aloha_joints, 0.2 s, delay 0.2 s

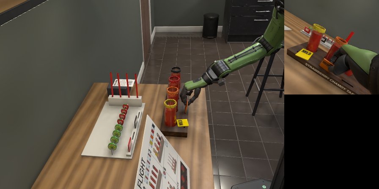R joints -27 34 113 -37 49, 397 -318 906, 27 6 -96, 92 -30 24, 0, tips 17 44 123, 22 59 123, 4 57 125, -10 40 66. Torso joints 850. Base. Camera 825 642 1644, -17 -82 -55, -97 24 -6
[-0.467, 0.587, 1.967, -0.645, 0.856, 0.00, 0.017, 0.044, 0.123, 0.022, 0.059, 0.123, 0.004, 0.057, 0.125, -0.010, 0.040, 0.066, 0.850, 0.000, 0.000, 0.000]

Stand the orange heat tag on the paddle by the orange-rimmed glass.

[-0.457, 0.585, 1.940, -0.625, 0.852, 0.00, 0.017, 0.055, 0.118, 0.021, 0.051, 0.121, 0.005, 0.051, 0.123, -0.010, 0.041, 0.065, 0.850, 0.000, 0.000, 0.000]
